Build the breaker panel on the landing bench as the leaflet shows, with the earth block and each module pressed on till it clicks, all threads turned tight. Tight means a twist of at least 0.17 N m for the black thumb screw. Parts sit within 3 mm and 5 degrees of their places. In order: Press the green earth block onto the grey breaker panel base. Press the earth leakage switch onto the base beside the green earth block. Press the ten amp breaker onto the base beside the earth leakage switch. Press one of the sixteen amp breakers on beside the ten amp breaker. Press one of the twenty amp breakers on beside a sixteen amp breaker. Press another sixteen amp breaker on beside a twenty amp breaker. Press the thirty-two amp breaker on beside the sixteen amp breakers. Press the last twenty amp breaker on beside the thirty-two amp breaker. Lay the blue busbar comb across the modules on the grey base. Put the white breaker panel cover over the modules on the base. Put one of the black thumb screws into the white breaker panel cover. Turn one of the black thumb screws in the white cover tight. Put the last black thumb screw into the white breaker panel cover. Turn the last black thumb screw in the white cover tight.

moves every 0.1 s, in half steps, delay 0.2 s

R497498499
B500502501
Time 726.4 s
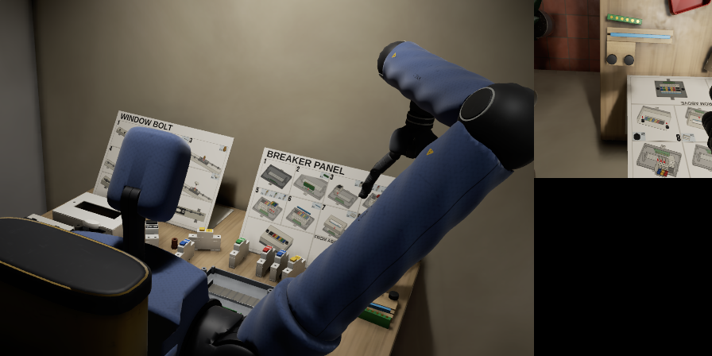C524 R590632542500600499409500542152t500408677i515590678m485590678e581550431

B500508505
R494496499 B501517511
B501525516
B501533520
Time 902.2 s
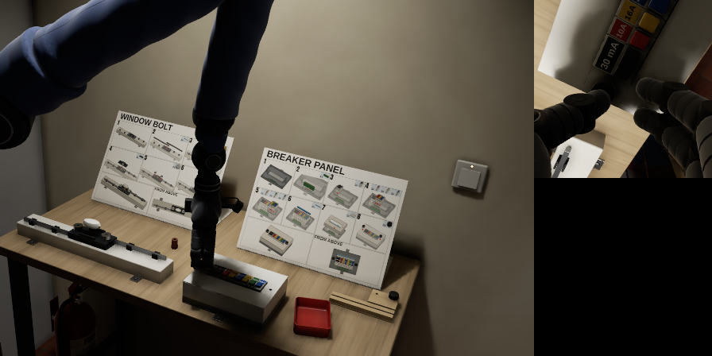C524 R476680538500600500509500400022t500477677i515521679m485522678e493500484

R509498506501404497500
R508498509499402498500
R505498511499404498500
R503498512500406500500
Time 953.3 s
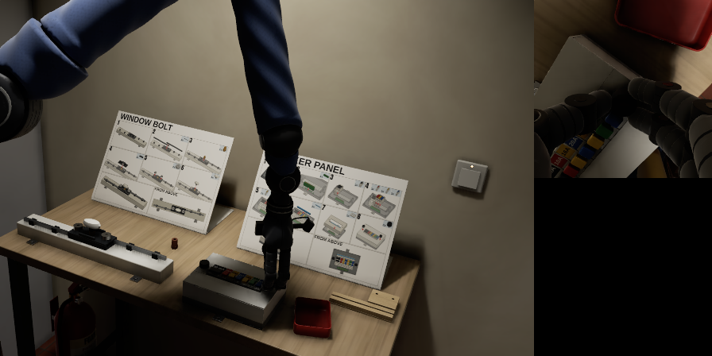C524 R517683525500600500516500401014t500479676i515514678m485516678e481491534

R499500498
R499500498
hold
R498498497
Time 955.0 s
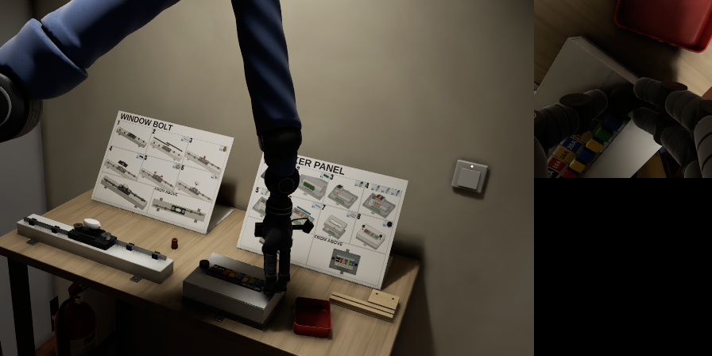C524 R518684525501600500516500401024t500474676i515520678m485521679e481492534

R499486498
R498476497498500501500
R499476496
R499480496t500499501
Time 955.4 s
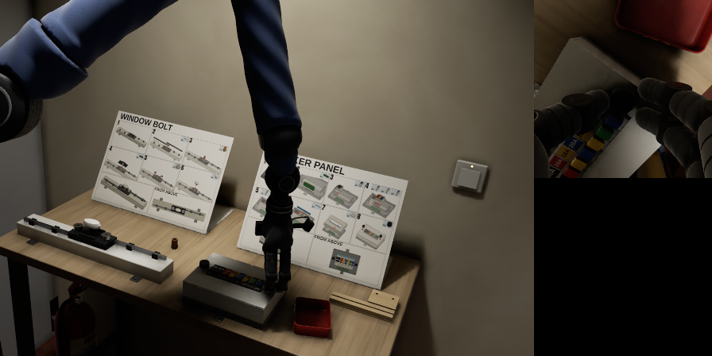C524 R518683525501600500517500401024t500476676i515523678m485523679e481491534

hold
hold
hold
R503496479503500501500t500502500i500499500m500498500
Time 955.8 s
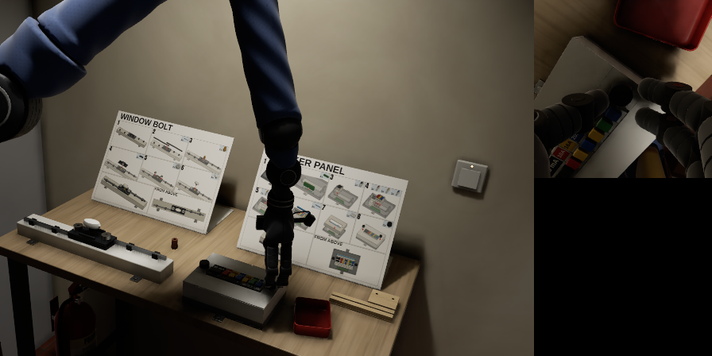C524 R518680524501600499516499401025t500475677i515523678m485523679e478489534

R504496463
R501500470
R499506488
R499510498
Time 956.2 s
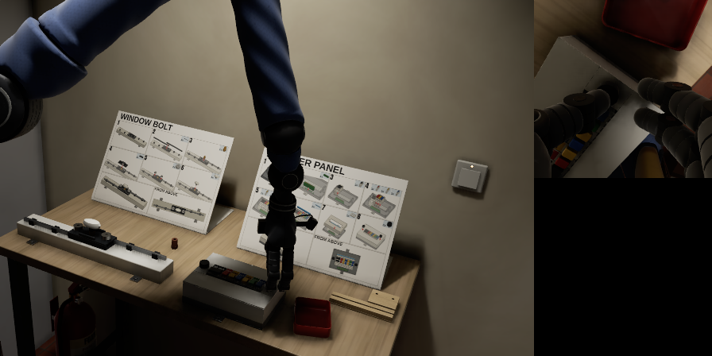C524 R519680520500600501516500401022t500477677i515522678m485521679e480489532

R497510499500506500500
R493510497500540500500t500499500
R488508496498578501500e514510481
R486508497498594501500t500497501
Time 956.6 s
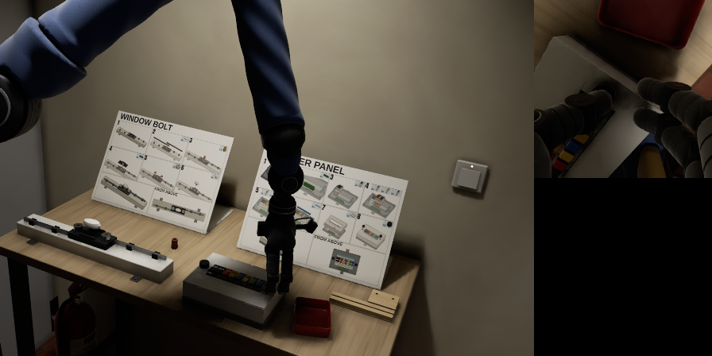C524 R518681520500600501504501400020t500479676i515522678m485521678e481490530

R487506502498598501500
R489506502497598502500
R491506504497600502500t500497502e513510477
R493506507498600501500t500496503e514510478
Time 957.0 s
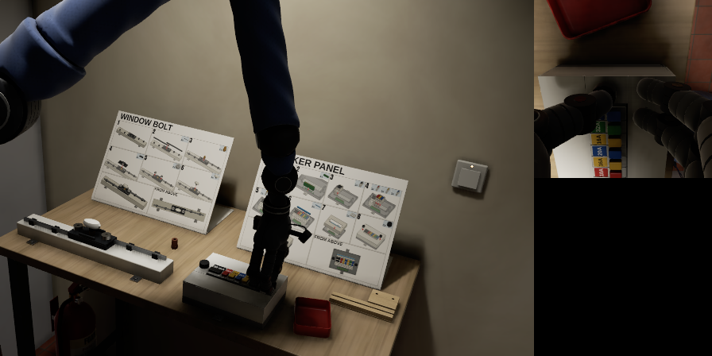C524 R515681521501600502446502416020t500479675i515522678m485521678e481489524

R494506509498600501500t500495503e518512476
R494506509498598504500t500494503e518514473
R497506509499600503500t500493503e518516473
R498506508499598503500t500492503e520518472
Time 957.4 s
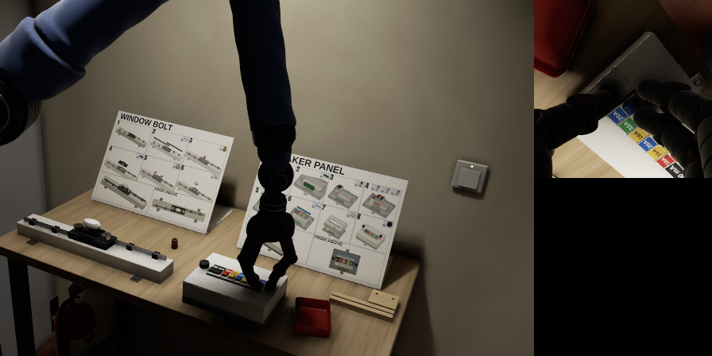C524 R514681523501600501401501483019t500480676i515522678m485521678e482487516

R501506509501600504500t500491503
R503506508501598504500t500491503
R506506508499600503500t500490504e521522471
R509508506501598502500e521522474
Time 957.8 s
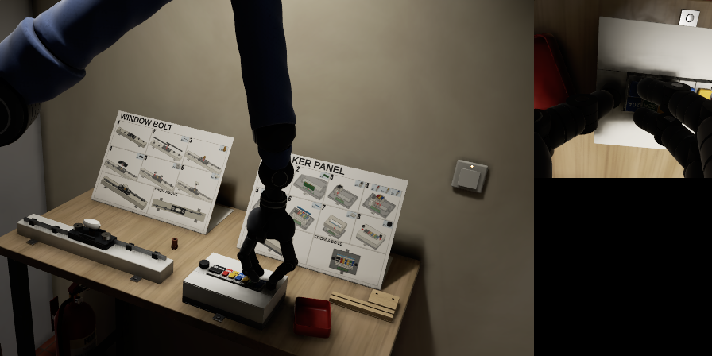C524 R514681526501600500415501553020t500480676i515522678m485521678e484488509

R509508503501600502500t500490504e523524470
R511508502502600503500e524526464
R512508499502598503500t500489503e524526464
R512508497503600501500t500489503e523526463
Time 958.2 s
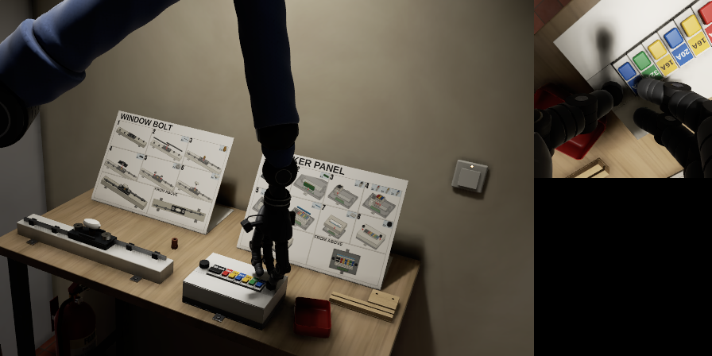C524 R517681528501600499464501593020t500479676i515522678m485521678e486489505

R513508494503604501500t500488503e522528458
R512508492503602501500e521528459
R509508489502590499500
R504508492502552499500
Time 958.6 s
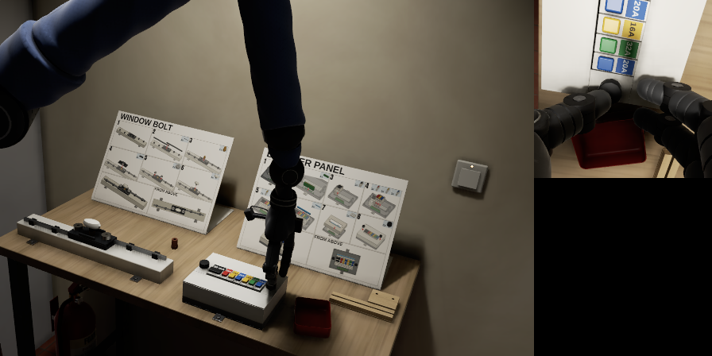C524 R520681528500600500537500593022t500477677i515522678m485521678e488492496

Rt500499500
Rt500503500
Rt500505499
Rt500506499
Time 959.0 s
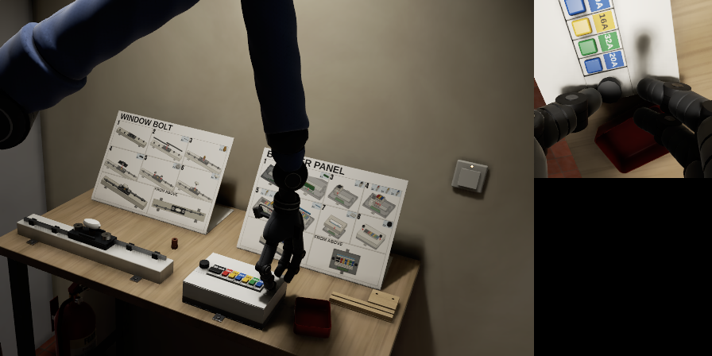C524 R521682527500600500565500576030t500469679i515522678m485521678e489494491

R498494501t500507498
R497488502500488500500t500508498
R492490506500450500500t500508498
R486496505501414497500t500504499
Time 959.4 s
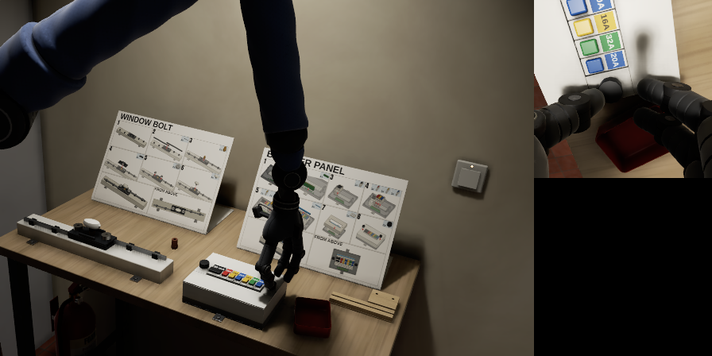C524 R521681527500600500562500578024t500475677i515522678m485521678e489493491

R483498504501400497500t500501500e496496544
R484496501499402498500t500499500e497496546
R484496498500404500500e498498540
R485498496500400500500e497498538
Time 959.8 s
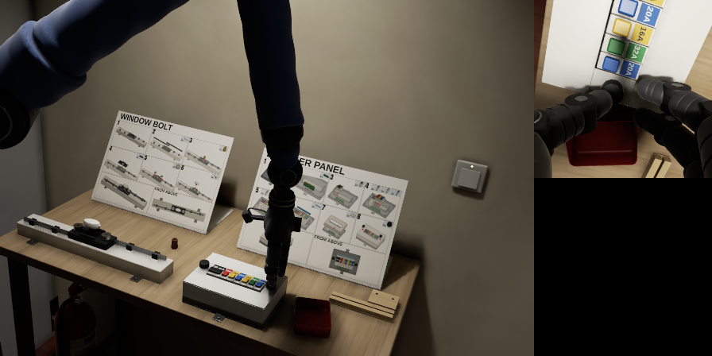C524 R518681528501600500499500600021t500478677i515522678m485521678e487490499

R486498493502400499500e496500537
R486498490501402497500
R487498487499402498500
R491498487500404500500
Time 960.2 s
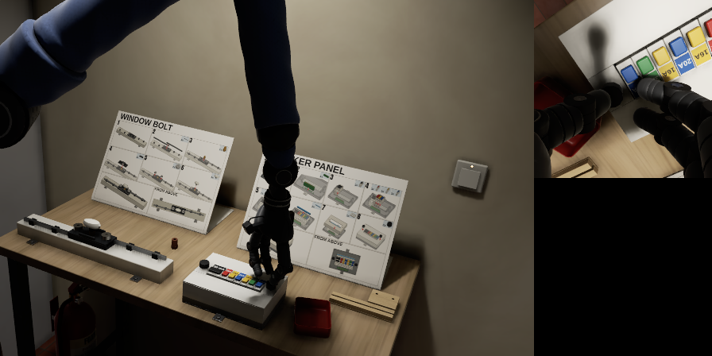C524 R516681527500600500438500579022t500477677i515522678m485521678e485489505

R494498485500406500500
R494498485499406498500e499504534
R497496485501406497500e500506536
R498498487502406499500e502508535
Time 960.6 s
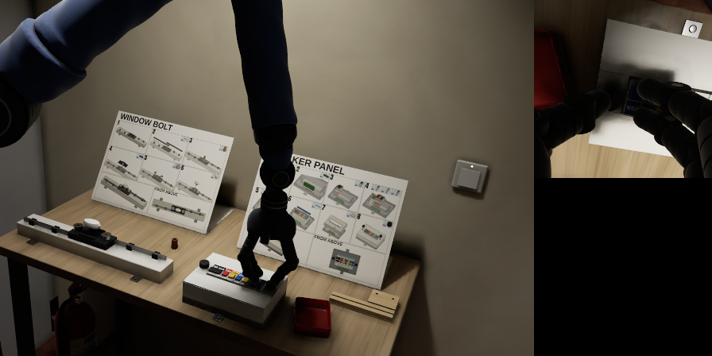C524 R514681524500600500402500518022t500477677i515522678m485521678e483488512

R502498484500406500500
R504498485499406498500
R505498487499406498500
R509498489500404500500
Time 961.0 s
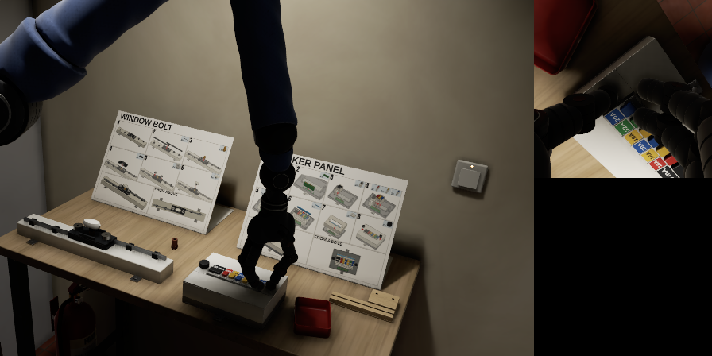C524 R515681521501600500418500443022t500477676i515522678m485521678e481487521

R510498490500402500500e505516535
R512498492502402499500e504518538
R511498495501402497500
R513498498501400497500
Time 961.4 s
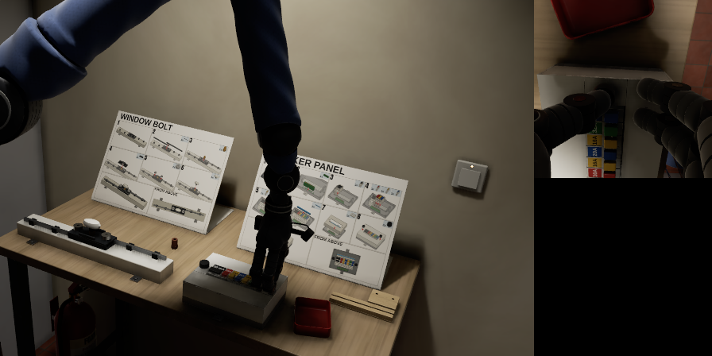C524 R517681520500600500477500403022t500477676i515522678m485521678e480489528

R513498501500402500500
R511498502500402500500
R509498503499400498500e503522544
R507498507501398497500e501522548
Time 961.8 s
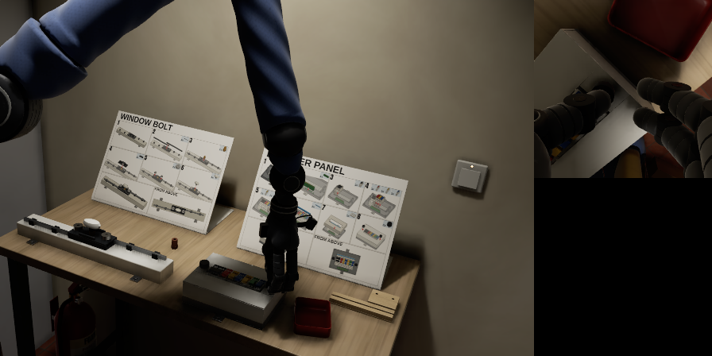C524 R520681520500600500540500408022t500477676i515522678m485521678e480490534

R505500511502398499500e503526544
R505504511500398500500
R503508508499416498500t500499501
R500512500501458497500
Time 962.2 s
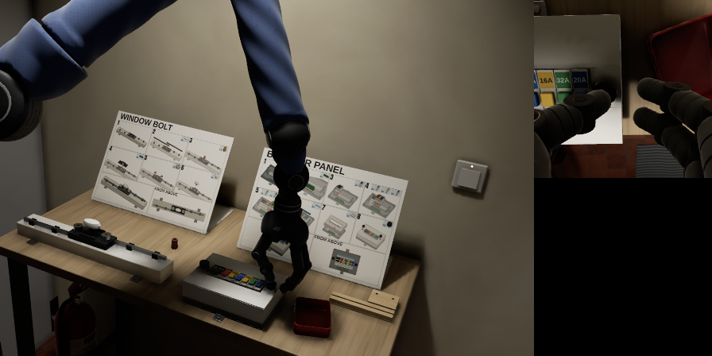C524 R522681523500600500596500471021t500478676i515522678m485521678e478494546

R498512494502508499500
R498512487500558500500
R498512482499592498500t500496502
R492510484499604498500e519502460
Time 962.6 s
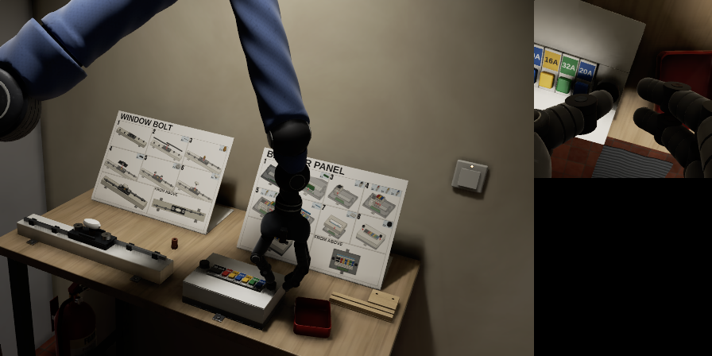C524 R522681523499600500598501479020t500479676i515522678m485521678e478495547

R488510486499606498500e520504462
R488510489499604498500t500497503e519504463
R487510492499604498500
R488512493497602499500
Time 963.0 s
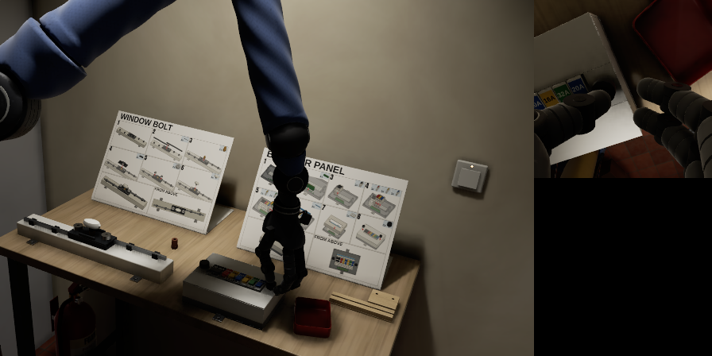C524 R520681520499600501550502413022t500477676i515522678m485521678e481492536

R489512498497602499500t500497502
R490512500497602499500e514508474
R490512500496602501500t500495502
R488512501496604501500
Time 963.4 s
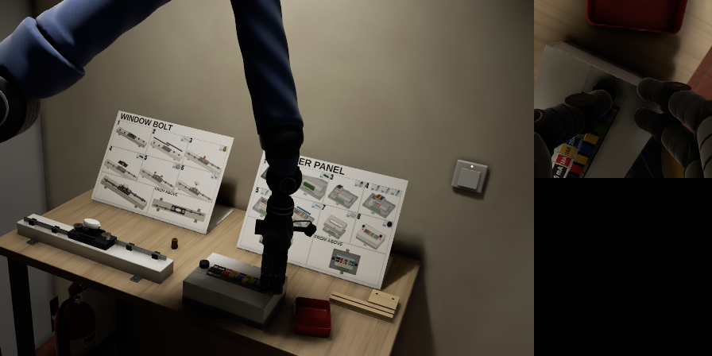C524 R516681520500600503479502402020t500479677i515522678m485521678e482489527

R491512504496602501500t500494502
R493510504497600502500
R493510504498598504500t500492503e519514478
R494510506498598504500e517516479
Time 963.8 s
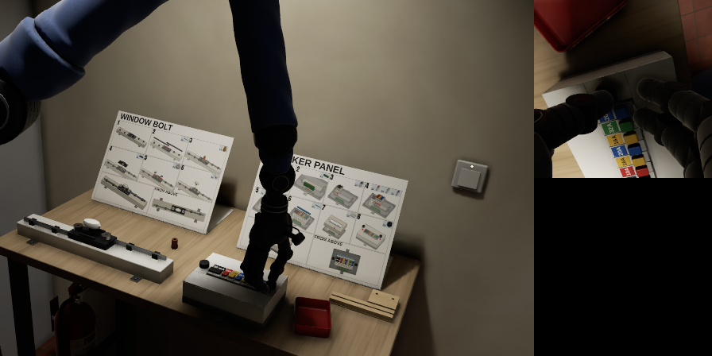C524 R514681522501600502419502442019t500480676i515522678m485521678e482488519

R496510508498598504500t500491503e518516476
R498510508498598504500t500490504e521518474
R500510507499598503500t500489504e524520472
R502510506501598504500t500488504e523522470
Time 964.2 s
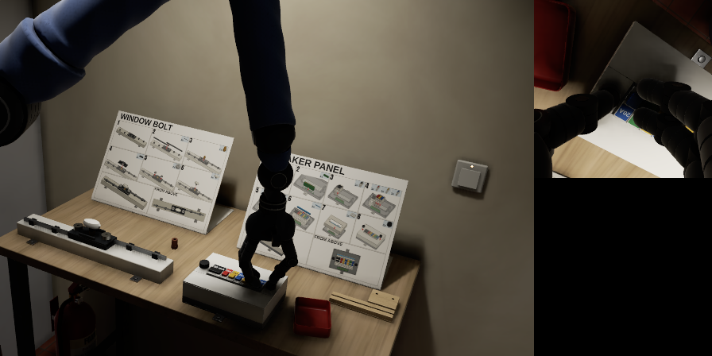C524 R514681524501600501400501499019t500480676i515522678m485521678e483488515

R504510507501598504500
R506510506501600504500t500487504
R508510504502602503500
R510510500501602502500t500487504
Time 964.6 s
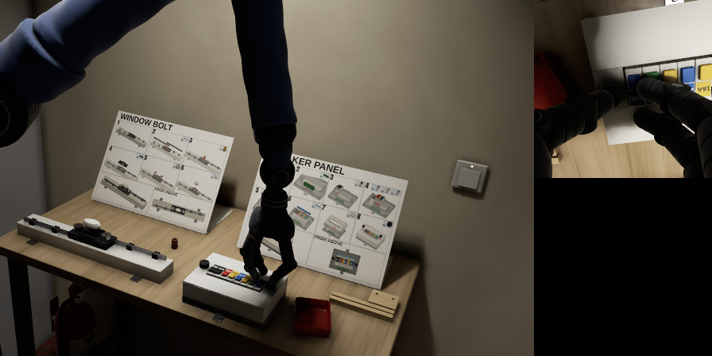C524 R515681527501600500431501572020t500480676i515522678m485521678e485489507

R512510499501600502500t500486504e524526467
R511510498503600501500e524526467
R511510495503602501500t500486504e525528462
R512510492503604501500e524530457
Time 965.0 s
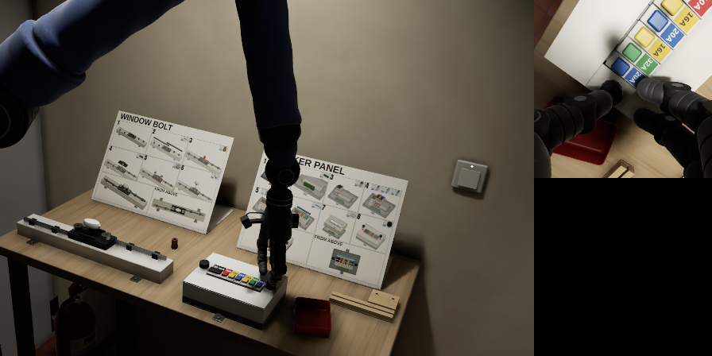C524 R518681528501600499488501599021t500478676i515522678m485521678e487491502

R511510488503604501500t500487504e521530457
R505512489503578501500e519526468
R500512493502538499500
Rt500502500
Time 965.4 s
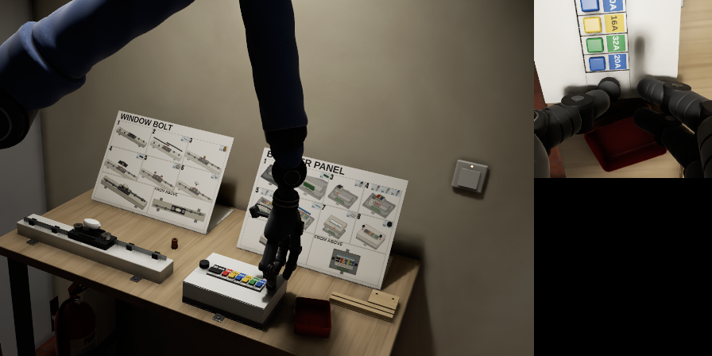C524 R521681527500600499558501582028t500471678i515522678m485521678e489493493

hold
Rt500508499
R498490501t500509499
R498480501t500510498
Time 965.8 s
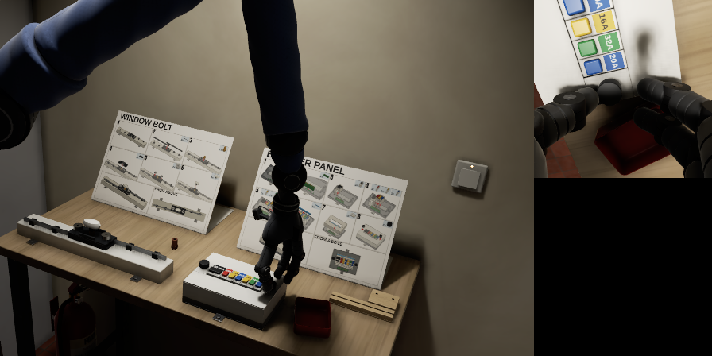C524 R521683526500600500565500576033t500466680i515522678m485521678e490495491

R501480504t500511497
R498488508t500509497
R495494511500474500500t500503498
R490496510500434500500
